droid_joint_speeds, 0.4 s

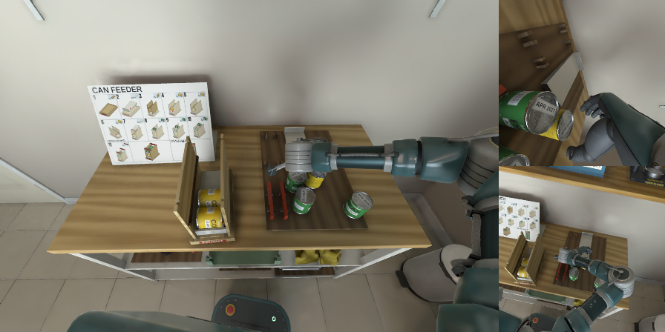R joints 91 34 -115 108 34 -90 66, 566 -161 939, 9 -64 -76, 99 13 1, 70, tips 15 4 124, 21 89 125, 4 90 126, -12 91 122, -27 92 108. Torso joints 730. Base. Head 9 52. Camera 128 9 1445, 61 10 -79, 16 -99 0

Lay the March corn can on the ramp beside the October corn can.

[-0.16, -0.07, -0.06, -0.12, -0.13, 0.06, 0.10, 0.17, 0.000, -0.006, 0.000, 0.000, 0.006, 0.000, 0.001, 0.006, 0.000, 0.000, 0.006, 0.000, 0.000, 0.005, -0.001, 0.001, 0.000, 0.000, 0.000, 0.00, 0.00]
